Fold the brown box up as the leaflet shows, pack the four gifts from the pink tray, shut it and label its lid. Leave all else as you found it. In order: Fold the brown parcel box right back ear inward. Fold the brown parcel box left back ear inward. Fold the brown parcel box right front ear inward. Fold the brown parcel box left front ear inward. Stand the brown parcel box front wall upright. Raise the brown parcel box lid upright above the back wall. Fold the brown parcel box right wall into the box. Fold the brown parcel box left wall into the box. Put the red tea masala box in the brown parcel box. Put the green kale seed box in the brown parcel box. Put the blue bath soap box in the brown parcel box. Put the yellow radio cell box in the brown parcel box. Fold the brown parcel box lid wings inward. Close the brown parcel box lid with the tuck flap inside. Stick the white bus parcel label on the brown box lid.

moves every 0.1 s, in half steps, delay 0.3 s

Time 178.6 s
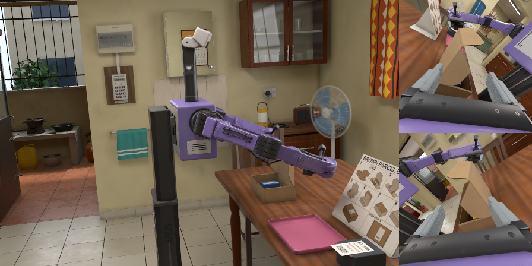C511 R607634716464512593584547526094e561593627 L593634807494512401412453499094e521593851

R505488546499516534500e498504500 L517486458491484534500
R493484564 L513486436
R489486568 L511488434
R493490548 L507492452
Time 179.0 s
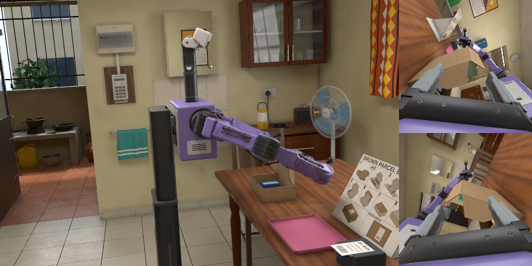C511 R613633717484500599548587508094e558593624 L599632808515499401452413493094e517593853

L504494476
R498498504500500500500
hold
hold
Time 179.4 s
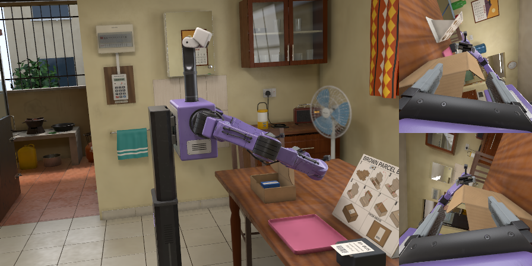C511 R612630727486499599545589507094e560594626 L601630797517499401456411493094e517591853

hold
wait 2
R498500502 L498500502
hold
hold
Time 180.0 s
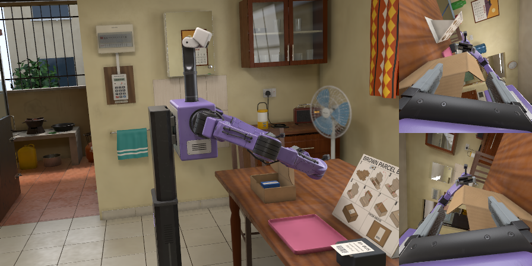C511 R611630728486499599545589507094e560594626 L601630796517499401455411493094e517591853

hold
hold
R493500534500500498494 L505500462500500498494e504506496
R487500568 L509498426e512508492
R484500594 L512498400e518508488
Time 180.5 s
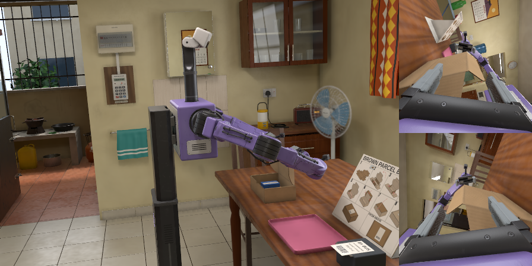C511 R611630728486499599545589507094e560594626 L601630797517499402455411493094e517591853

R488500590 L512500408e522506486
R485500578 L511502420e520506486
R485500568 L507502430
R485502556 L503502440
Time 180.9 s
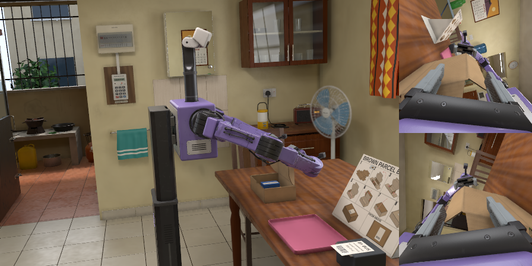C511 R609630739486499599545589507088e563595630 L602630785517499401455411493088e518592852

R485504546 L501502450
R487504534 L499504462
R488504526500500498500 L497504470500500498500
R488502516502500496500 L494502480502500496500
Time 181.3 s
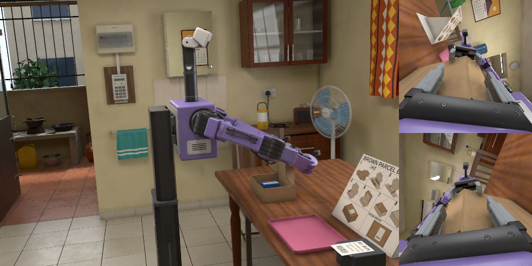C511 R607630751486499599545589507088e566597636 L603630773517499401455411493088e522593850

R486502508502500490500 L488502486502500490500
R476502502504500482500 L476502488502500482500
R464504499506500474500 L466504489502500472500
R452506497509500466500 L454508487503500464500
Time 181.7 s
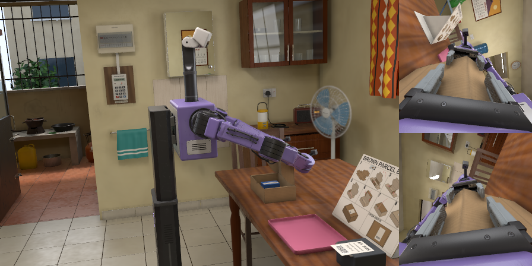C511 R605631755486500599547588507088e567597639 L603631769517500401453412492088e523593849

R446510497509500460500 L448512485505500458500
R442516497509500456500 L446516485505500456500
R444520497509500454500e472532476 L446520485505500454500
R444524497509498456500e470536481 L446524485503500456500
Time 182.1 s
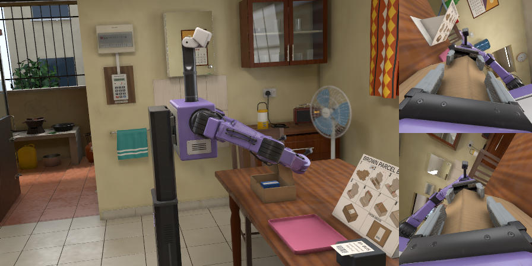C511 R599631754486500599560579509088e565598636 L597631768517500401439421490088e519594851

R446528497509498456500e470536483 L448526485503502456500e466524509
R448530497509498456500 L448530485503502456500
R450534497511500456500 L452534485505502454500
R452536499511500456500 L454538487505500454500
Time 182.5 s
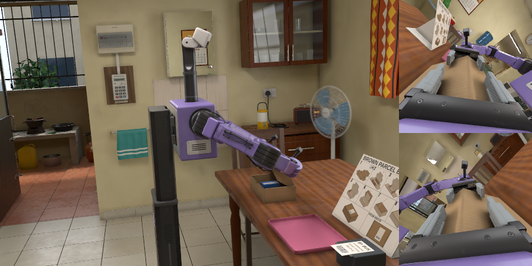C511 R589635752486500599580559512088e560602631 L587635766517500402421441486088e513595854

R454540499511498456500 L456540487505502454500
R458542499509498456500 L460542487503502456500
R462542497509498458500 L464540491503502458500
R478530482508500472500 L474522510501502470500
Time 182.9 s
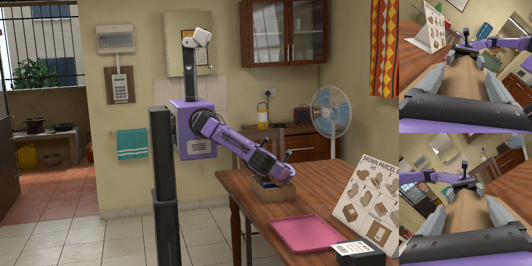C511 R581641751486499599593535514088e555607628 L579641765517500401408465484088e508598855

R491516468 L486496528
R501506468502500496500 L507456536504500494500
R502502480 L529434532508500496500
L564442523512500494500e518478502
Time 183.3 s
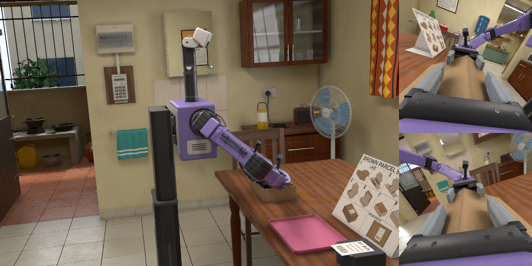C511 R576647749485499599598513515088e551612627 L573647765516499401402487484088e505601855

L592472518512502494460
L610506516512502494460
L610528516512500496460
L594556510512500496460
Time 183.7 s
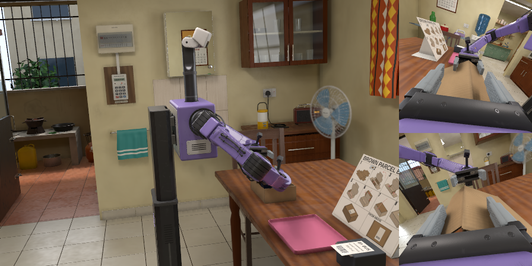C511 R576647746485498599598512515088e550611625 L579637770516503401402491484088e503596858

L576582507512500494463
L554604503514500494500
L540610501514498494500e543550443
L522592500
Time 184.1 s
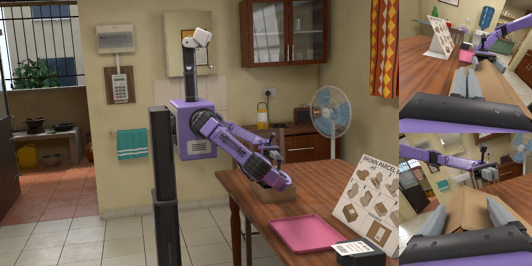C511 R576647746485499599598512515088e550611625 L597643773515509402401495485000e517599851

L508568500
R500500498 L500548500
L498536500
L500524500
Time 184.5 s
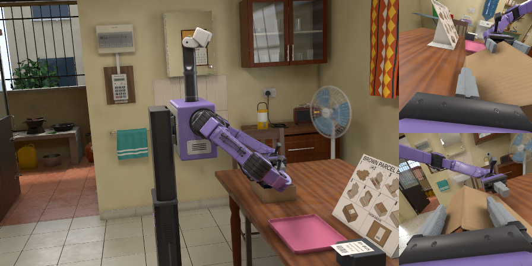C511 R576647746485499599598512515088e550611625 L604660773515515402401500484000e525607841

hold
L498516500
hold
hold
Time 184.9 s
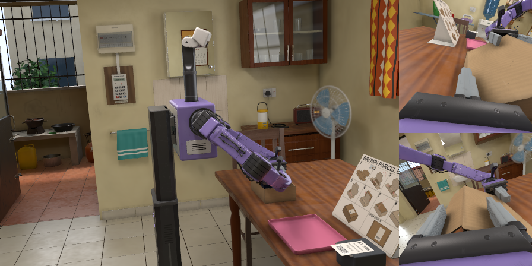C511 R576647746485498599598512515088e550611625 L604664773516515402401500484000e527610838

R502506500500498500500
R502510498502496496491 L498516500
R502512498502496490500 L498518500
R504510498504498482496
R506510500504500476500 L498520500
R508512500506500472493
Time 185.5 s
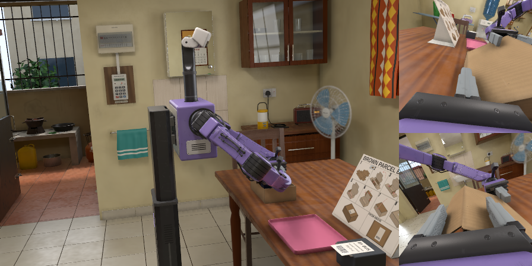C511 R576648746484498599598511516079e550611625 L604664773516515402401500484000e527610838

R510512502505500470500e492516504
R512510502505500470493 L498522500
R512508502506500472500
R514508502506500474492
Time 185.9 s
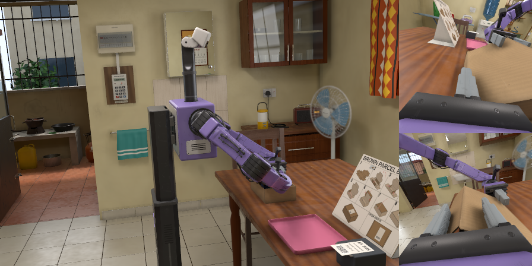C511 R575649745483498599599498517068e550612626 L604664773516514402401500484000e527610837

R516508504506500474500
R516508504504500476491
R510510502504500478500
R504514502504500480500
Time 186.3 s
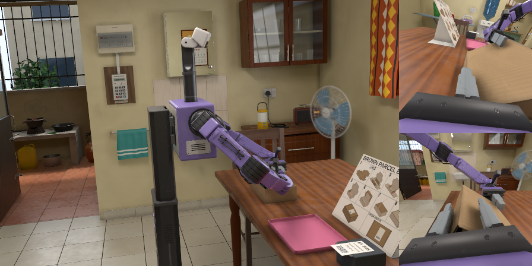C511 R576651745483498598597480517054e549615626 L604664773516514402401500484000e527610837

R498524500504500478500
R496530500506500474500
R496534500506500472500
R498530500506500474500
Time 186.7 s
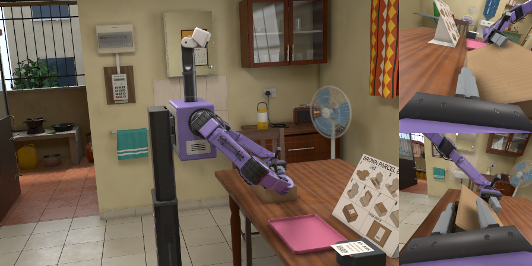C511 R577652745482498598593467516046e548616627 L604664773516514402401500484000e527610837

R500522502502500482500
hold
R506504502
hold
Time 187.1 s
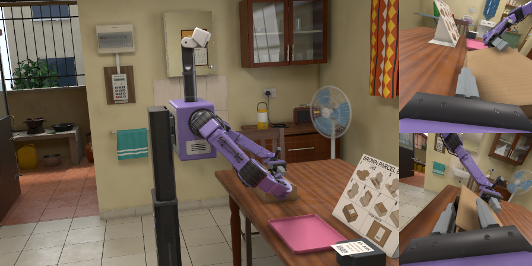C511 R575657745482498598587452515046e546619628 L604665773516514402401500484000e527610837

hold
R504506500494502524500
R500510498485504546506e502490492
R498516498477504562500
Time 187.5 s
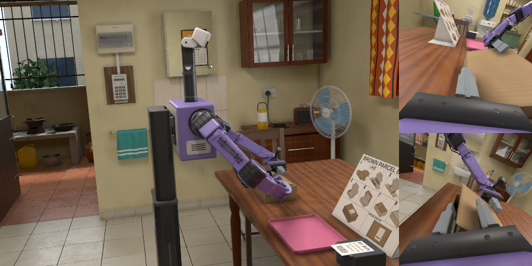C511 R575658745482499598585449515046e546619628 L604665773516514402401500484000e527610837

R496518498475504560503
R498520500477504550500
R498520500481502540500
R500522500484500528500
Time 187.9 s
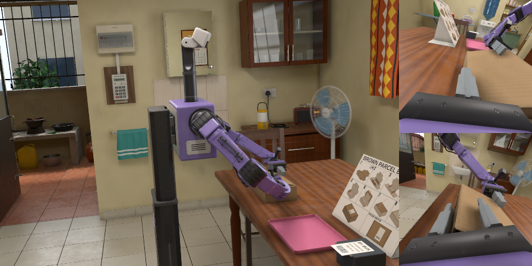C511 R574659745484502599593468516052e547618627 L604665773516514402401500484000e527610837

R502522500488500518500
R502520500
R502516500496500504503
hold
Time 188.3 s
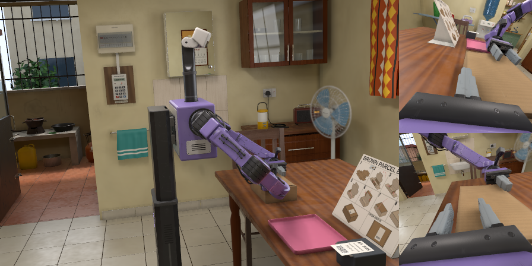C511 R573662745484510598598496517054e549614627 L604665773516514402401500484000e527611837

hold
hold
R504502502
hold
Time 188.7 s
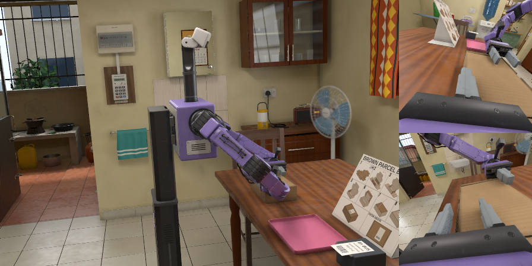C511 R573665745483512598599500517057e550614628 L604665773516514402401500484000e527611837

hold
R504482502 L500486500
R506464494502502502467 L498458500506502500521
R511446458510510510500 L496440500514512494500
R515444414518520518500 L492440500524522484500
R518444382524528526500e425472421 L486460498534534477500
R524446370526532528500 L484476496540540473500
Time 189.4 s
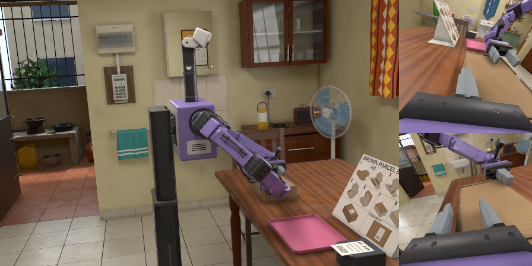C511 R574662745483512598599500517057e550613627 L604663773516515402401500484009e526609839

R524450370528532528500 L484488498542542471500e528458496
R526454370528532528500 L484492502541544469500
R522462368530532527500 L482494504541544469500
R518470362528532528500 L482494504543544469500
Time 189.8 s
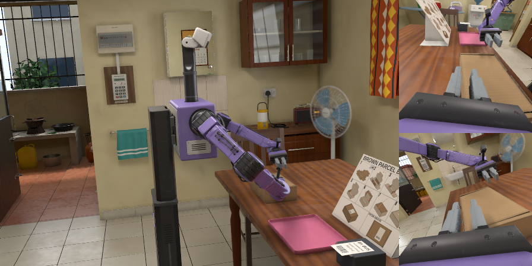C511 R577653728497499600599512503024e540607614 L602654773502530405401512502021e529599842

R514484358528532528500 L482494502543542469500
R511492356528532528500 L482494504543542469500
R512500358530532527500 L482494504543544469500
R510500358530532527500 L484492506543544469500e516456492
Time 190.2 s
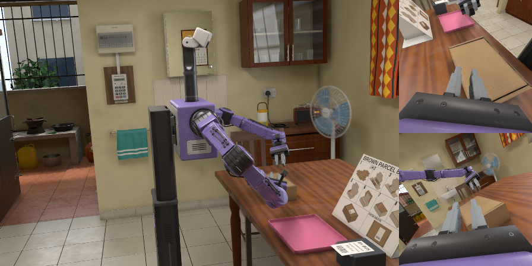C511 R581646705517485597595529488024e530598605 L599653774487554417409526532021e533591842

R509502356528532528500 L486492506544544471500e514460490
R507504354528532528500 L486492508544542471500
R507504354528532528500 L488492506542542471500
R507504354528534528500 L488490506541544469500
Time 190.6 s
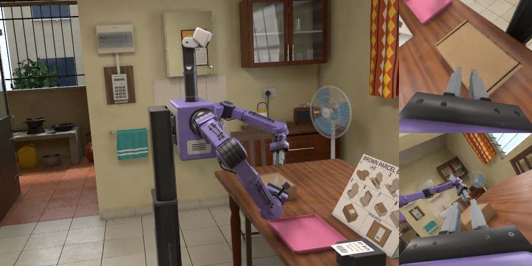C511 R583645681538474589585547477024e524591601 L597652774480577439426530561021e535582841

R507504354528534528500 L490488506541544469500
R507506354526534528500 L490488508543544469500
R507506354528532528500 L490486508543542469500e510460484
R507508352526532528500 L492486506542540471500e508468486
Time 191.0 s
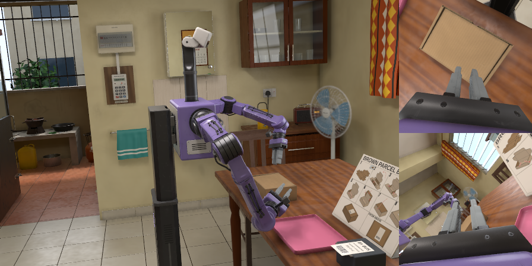C511 R584645656559468575571565472024e521586600 L594651775483592466450522584021e537575839

R505508352529532530500 L496490504528528480500e506476488
R505508352527534530500 L498496502e504486492
R503508352528534528500 L500500502504504498500e502494496
R503508352526534528500 Le500500500
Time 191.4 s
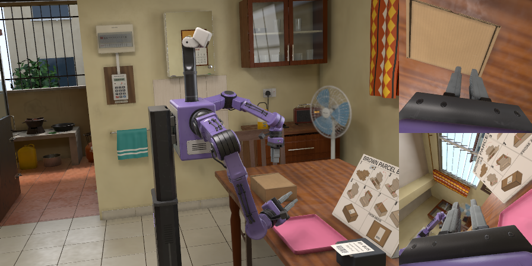C511 R585646630577470557553580472024e519582599 L593648777496600494477505597021e538568837

R505510350526532528500
R509512350527532530500
R515514352528534528500
R523516356528534528500
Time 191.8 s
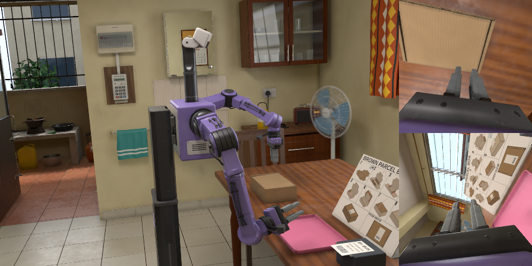C511 R586648605590476536533592478024e518580598 L593648777500600500483500599021e539566836

R534520357526534528500
R540520367524532528500
R530516405518524520500
hold
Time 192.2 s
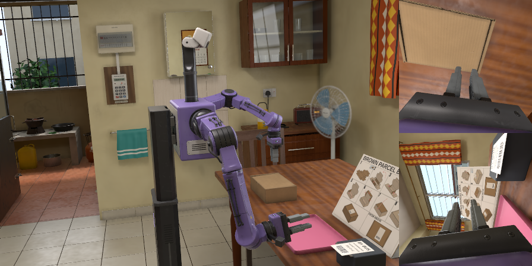C511 R589650580598488515514598489024e518579598 L593648777500600500483500599021e539566836

hold
R500500498
hold
R500506498
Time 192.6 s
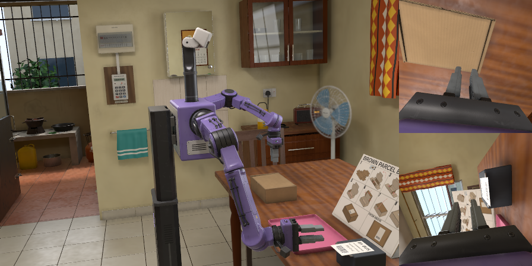C511 R594653562600499501501600500024e518580598 L593648777500600500483500599021e539566836

R504530498
R508558498
R518576498
R528576496
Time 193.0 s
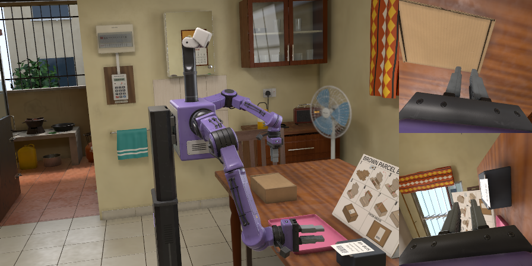C511 R594653562600500500500600500024e518580598 L593648777500600500483500599021e539566836

R548556497
R562534499
R558512501
R540504499
